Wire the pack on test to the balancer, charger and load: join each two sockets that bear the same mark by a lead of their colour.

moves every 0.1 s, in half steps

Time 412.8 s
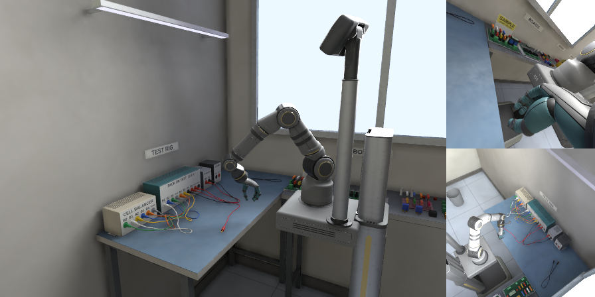C512 R529627563496599510599503516019t513523604i518555605m504555605e561529538

hold
hold
hold
hold
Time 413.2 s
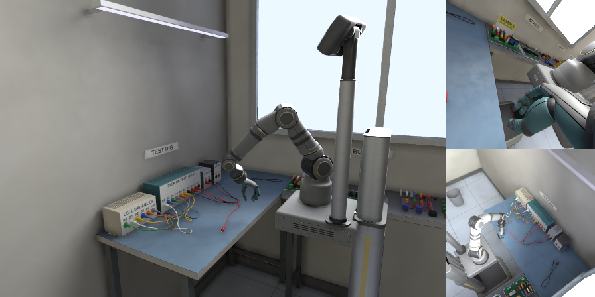C512 R528628564496599510599503516019t513523604i518555605m504555605e561529538

hold
R498498502
R488494500496494499500
R478488500494484499500
R470486499489470496500
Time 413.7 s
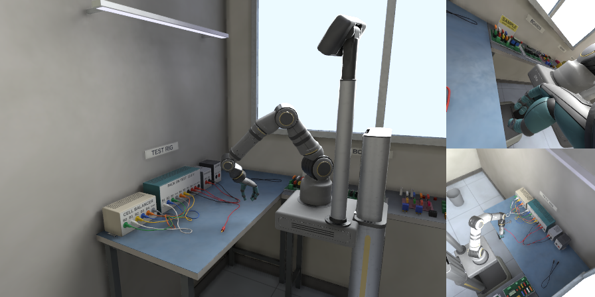C512 R527627564496600509598503518019t513523604i518555605m504555605e561529538

R470488499483456495500
R470490499479448492500
R474492497479446492500
R476494498481446491500
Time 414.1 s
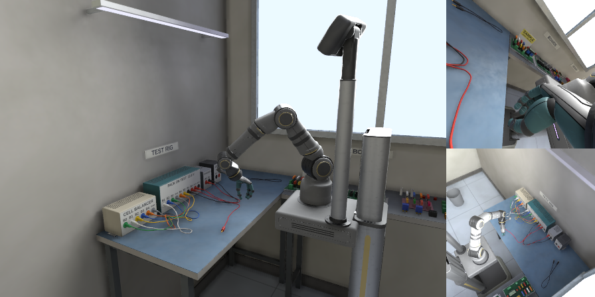C512 R521625563499600496589502546019t513523604i518555605m504555605e560530539

R476494496484446489500
R476496496486444487500
R477496494488444488500
R477496494488444490500
